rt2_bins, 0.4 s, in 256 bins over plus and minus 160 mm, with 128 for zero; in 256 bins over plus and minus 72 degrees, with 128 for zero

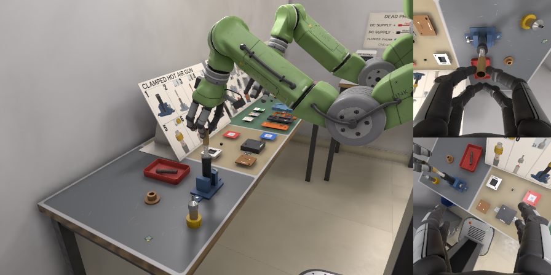R 431 -137 231, 32 33 -89, 35 -91 -21, 126, tips 18 -74 147, 18 74 147, -18 74 147, -18 -74 147. L 529 96 194, 33 -9 -94, 22 97 -1, 13, tips 19 12 147, 18 -16 146, -18 -4 147, -18 7 147. Base. Camera 262 742 492, 33 -85 -42, -94 -35 -3

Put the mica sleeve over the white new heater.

0 128 128 128 128 128 128 0 128 128 128 128 128 128 128 128 128 128 128 128 128 129 104 128 128 128 255 128 128 128 128 128 128 128 128 128 128 128 128 128 128 128
